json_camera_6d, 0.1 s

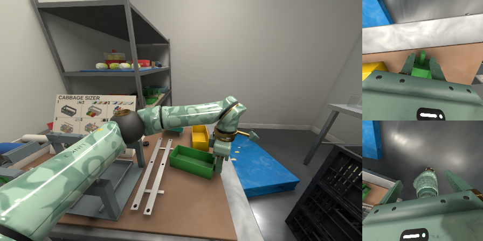R 426 132 100, 0 90 43, 57 35 -74, 110. L 139 163 443, 0 91 42, -40 39 -83, 38. Base. Head 25 25. Camera 394, 0 -91 -43
{"right": {"position": [0.426, 0.132, 0.100], "rotation": [0.821, -0.241, 0.518, 0.571, 0.352, -0.742], "gripper": 0.110}, "left": {"position": [0.139, 0.163, 0.443], "rotation": [0.916, 0.173, -0.361, -0.400, 0.386, -0.831], "gripper": 0.038}, "base": [0.000, 0.000, 0.000], "head": [0.439, 0.438]}

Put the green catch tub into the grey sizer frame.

{"right": {"position": [0.426, 0.132, 0.100], "rotation": [0.821, -0.241, 0.517, 0.571, 0.352, -0.742], "gripper": 0.110}, "left": {"position": [0.140, 0.174, 0.449], "rotation": [0.916, 0.173, -0.361, -0.400, 0.388, -0.830], "gripper": 0.038}, "base": [0.000, 0.000, 0.000], "head": [0.439, 0.438]}
